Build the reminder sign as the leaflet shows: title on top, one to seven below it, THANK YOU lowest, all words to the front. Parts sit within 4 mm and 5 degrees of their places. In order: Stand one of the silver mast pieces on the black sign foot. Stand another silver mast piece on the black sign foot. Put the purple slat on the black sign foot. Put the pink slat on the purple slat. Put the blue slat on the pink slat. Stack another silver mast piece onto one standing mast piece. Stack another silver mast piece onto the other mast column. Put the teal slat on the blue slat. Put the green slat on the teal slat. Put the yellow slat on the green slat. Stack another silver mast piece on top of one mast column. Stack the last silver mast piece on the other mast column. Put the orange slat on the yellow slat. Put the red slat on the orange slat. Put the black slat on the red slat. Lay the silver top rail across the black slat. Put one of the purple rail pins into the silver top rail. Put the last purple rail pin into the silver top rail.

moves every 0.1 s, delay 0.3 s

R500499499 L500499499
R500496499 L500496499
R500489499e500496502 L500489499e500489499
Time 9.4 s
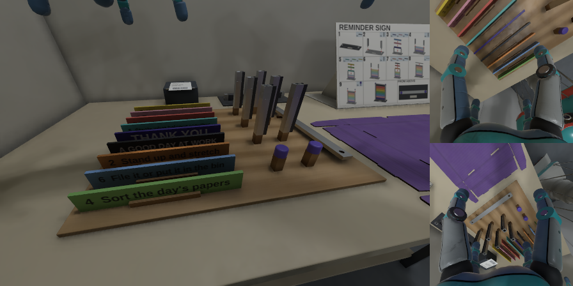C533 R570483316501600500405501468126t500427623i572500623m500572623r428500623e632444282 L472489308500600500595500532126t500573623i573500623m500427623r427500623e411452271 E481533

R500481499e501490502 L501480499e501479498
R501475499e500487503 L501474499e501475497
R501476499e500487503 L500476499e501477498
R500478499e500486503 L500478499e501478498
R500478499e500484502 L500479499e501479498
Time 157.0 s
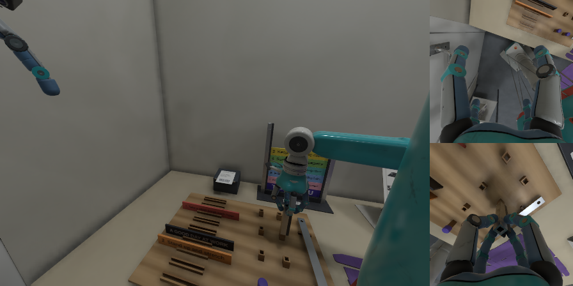C517 R556581345500600500596500473023t500483623i514500623m500520623r486500623e615522302 L437496284500600500569500572126t500573623i573500623m500427623r427500623e403456222 E454517

R501498499t500512494i483500489m500482491r517500489
R501490499t500513493i481500488m500481490r520500487
R501480500r519500488
R501475500500499500500m500483491
R502472500500497500500
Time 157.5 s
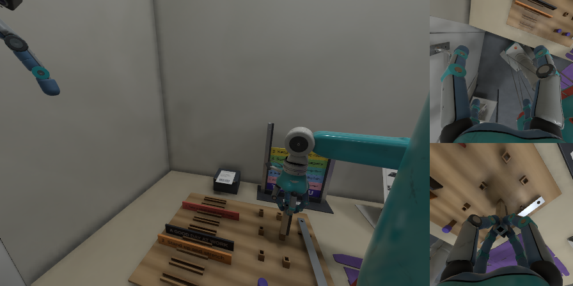C517 R556580344500600500596500473018t500486622i512500622m500517622r488500623e615522302 L437496284500600500569500572126t500573623i573500623m500427623r427500623e403456222 E454517

R507468505500490500500
R513465509500482500500
R519469513500474500500
R522475515500469500500
R524478516499466500500
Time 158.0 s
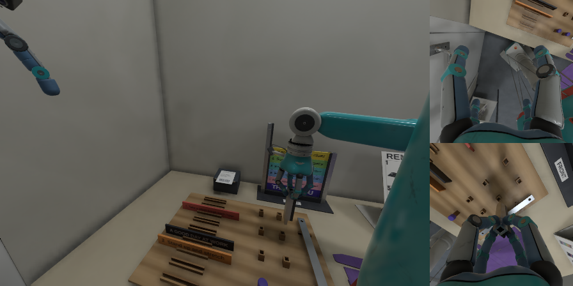C517 R558566346500600500599500484017t500486622i512500622m500516622r488500623e617516304 L437496284500600500569500572126t500573623i573500623m500427623r427500623e403456222 E454517

R524478516499466500500
R524478517500466501500
R524478517500466501500
R524479516500465500500
R523479516500465500500
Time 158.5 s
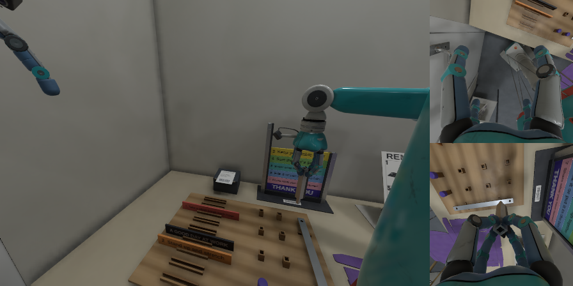C517 R570553354500600500591500541017t500486622i512500622m500516622r488500623e624502306 L437496284500600500569500572126t500573623i573500623m500427623r427500623e403456222 E454517

R523479516500466501500
R524478516500466501500
R524478516500465500500
R524478516500465500500
R524478517500466500500
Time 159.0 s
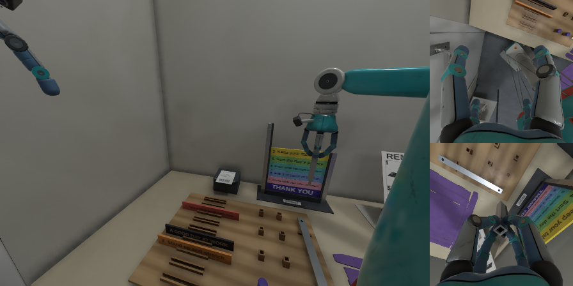C517 R582542364500600500549501587017t500486622i512500622m500516622r488500623e626493306 L437496284500600500569500572126t500573623i573500623m500427623r427500623e403456222 E454517

R524479516500466500500
R523479516501466501500
R523479516500465501500
R524478517500465500500
R524478517501466500500
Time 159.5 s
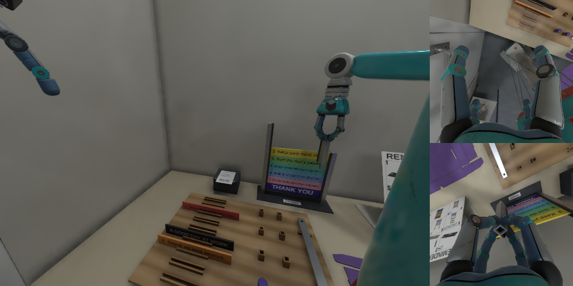C517 R595530373500600500487500599017t500486622i512500622m500516622r488500623e626487307 L437496284500600500569500572126t500573623i573500623m500427623r427500623e403456222 E454517

R524479516501466500500
R524480516500465500500i483500490r518500489e492483510
R525482518500465500500e490481513
R525486518500467500500e488484514
R520497515501473500500e491490510
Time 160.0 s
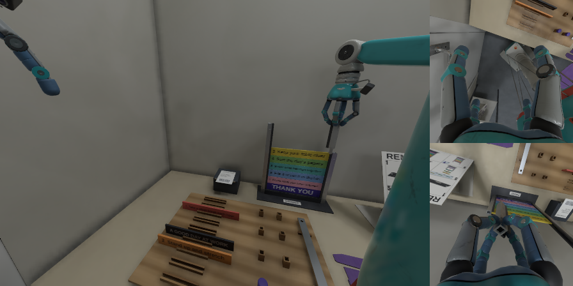C517 R608519382500600500430500572017t500486622i512500622m500516622r488500623e624480311 L437496284500600500569500572126t500573623i573500623m500427623r427500623e403456222 E454517

R515509510501481500500
R508511505501489500500
R503510501500496500500
R501505499
R500501499
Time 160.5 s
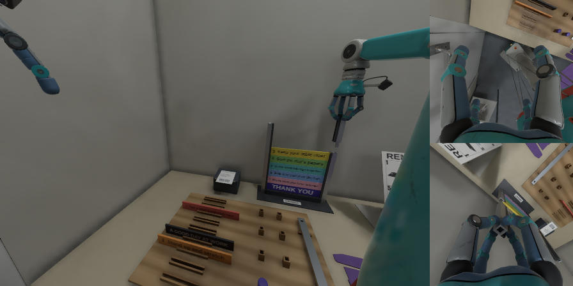C517 R619518389500600500405500531017t500486622i512500622m500516622r488500623e619474317 L437495284500600500569500572126t500573623i573500623m500427623r427500623e403455222 E454517

hold
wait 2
R498501500
R497503500
R498503500
R499502499
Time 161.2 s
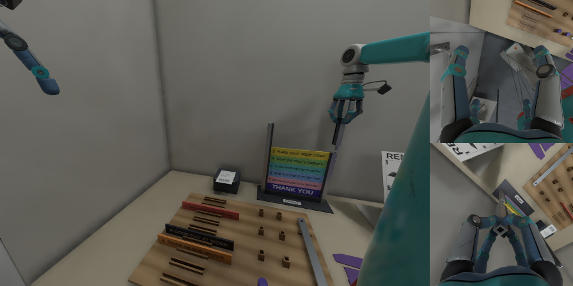C517 R619520390500600500405500530017t500486622i512500622m500516622r488500623e619475317 L437495284500600500569500572126t500573623i573500623m500427623r427500623e403456222 E454517

hold
hold
hold
R500503500
R500507499
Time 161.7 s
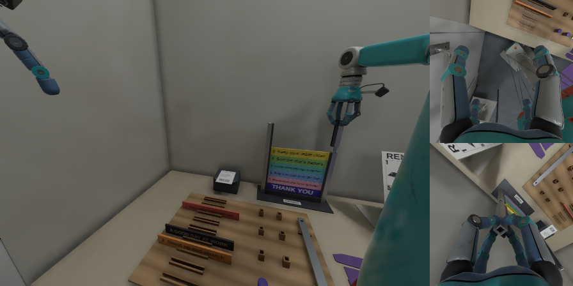C517 R618522390500600500405500530017t500486622i512500622m500516622r488500623e619476317 L437495284500600500569500572126t500573623i573500623m500427623r427500623e403456222 E454517

R501510499501498501500
R502511498
R501511498500499501500
R500509499
R500504500
hold
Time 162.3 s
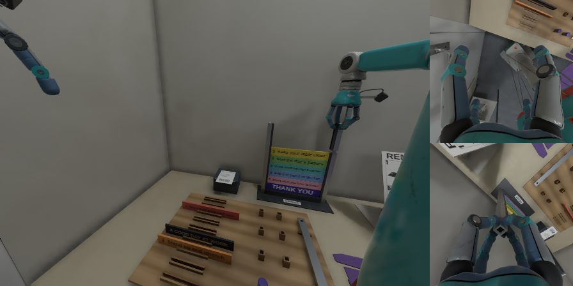C517 R618526389499600500404499528017t500486622i512500622m500516622r488500623e620478317 L437495284500600500569500572126t500573623i573500623m500427623r427500623e403456222 E454517

hold
R501500500t500509495i487500493m500487494r513500493
R501498499t500503498i495500498m500495498r505500498
Rt500499500i501500500m500501500r499500500
R501496499t500498500i502500500m500502500r498500500
R500487500t500497500i503500500m500503500r497500500
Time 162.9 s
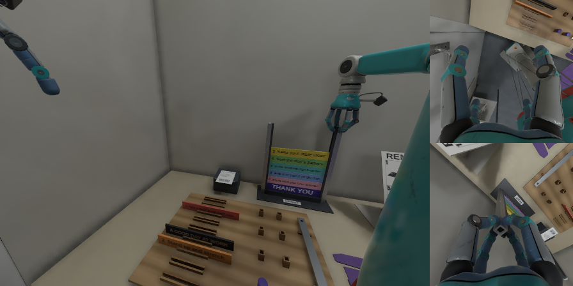C517 R618528389499600500404499528017t500486622i512500622m500517622r488500623e620479317 L437495284500600500569500572126t500573623i573500623m500427623r427500623e403456222 E454517

R499478499t500496500i504500500m500504500r496500500
R491471495500501500500t500491500i511500500m500509500r489500500
R481471491500503500500t500493501m500506501
R464485484500505499500
R450504478500508499500e508506491
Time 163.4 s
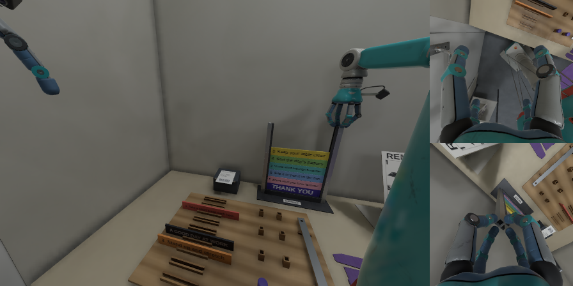C517 R617522389499600500404499528026t500481622i516500623m500521622r484500623e620477317 L437495284500600500569500572126t500573623i573500623m500427623r427500623e403456222 E454517

R446518476500509500500t500499500r498500500e507510492
R447527476499509500500e504509497
R447531477499509501500
R447531477500509501500
R447531477500509501500
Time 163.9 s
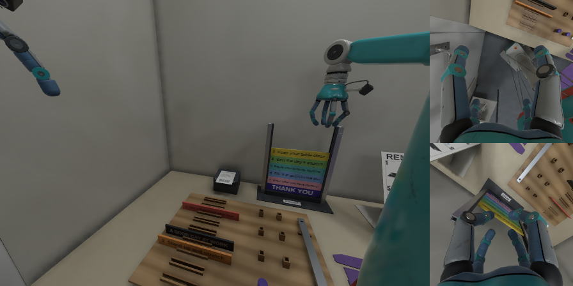C517 R594522379500600501408500539038t500475623i525500623m500526623r475500623e623478313 L437496284500600500569500572126t500573623i573500623m500427623r427500623e403455222 E454517

R447531477500509500500
R447531478500510500500
R447531478500510501500
R448531478500509501500
R450530478500508501500
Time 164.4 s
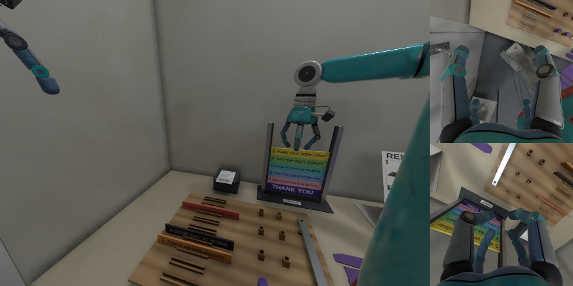C517 R566539367500600501416500554038t500474623i525500623m500526623r474500623e620480317 L437495284500600500570500572126t500573623i573500623m500427623r427500623e403455222 E454517

R449530478500508501500
R447530477500509500500
R446530477500509500500
R447530477500509500500
R448530478500509500500
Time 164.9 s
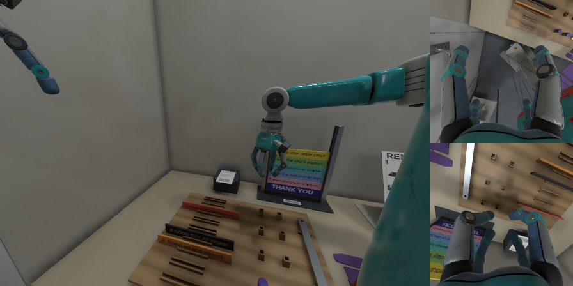C517 R538556355500600500426500568038t500474623i525500623m500526623r474500623e607491328 L437495284500600500569500572126t500573623i573500623m500427623r427500623e403455222 E454517

R448530477500509500500
R448530477500509501500
R448530477500509501500
R449529477500509500500
R452529478501508500500
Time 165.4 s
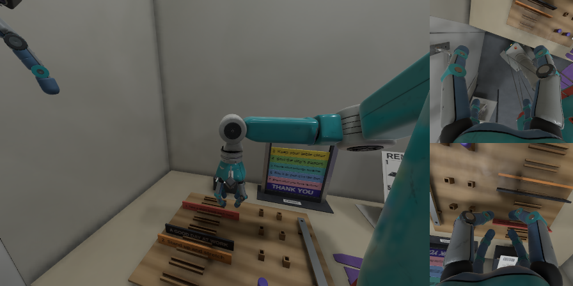C517 R509574343500600499439501579038t500474623i525500623m500526623r474500623e583516332 L437495284500600500569500572126t500573623i573500623m500427623r427500623e403455222 E454517

R464527484501506500500
R478524490500504500500
R491518495
R498511498
R501505499
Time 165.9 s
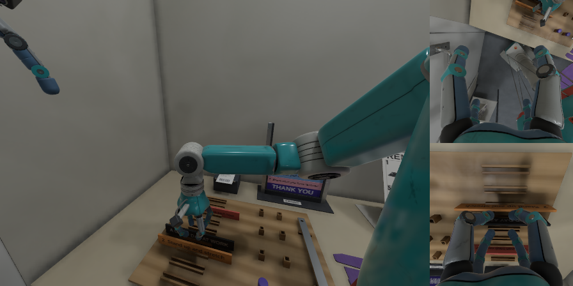C517 R485590333501600500451500587038t500474623i525500623m500526623r474500623e558531327 L437495284500600500569500572126t500573623i573500623m500427623r427500623e403455222 E454517

hold
hold
hold
R501506500t500505500i496500500m500495500r505500500
R501512501
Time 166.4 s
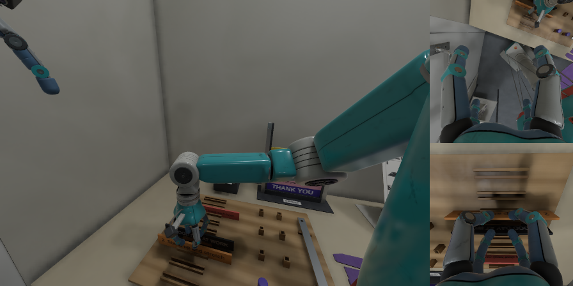C517 R484595332501600500452501587038t500474623i525500623m500526623r474500623e555533324 L437495284500600500569500572126t500573623i573500623m500427623r427500623e403455222 E454517

R501514500i496500500m500495500r505500500
R501512500t500505500i495500500m500494500r505500500
R501508500t500504500m500495500r505500500
R500505500t500504500i495500500m500494500r505500500
Rt500505500i495500500m500494500r505500500
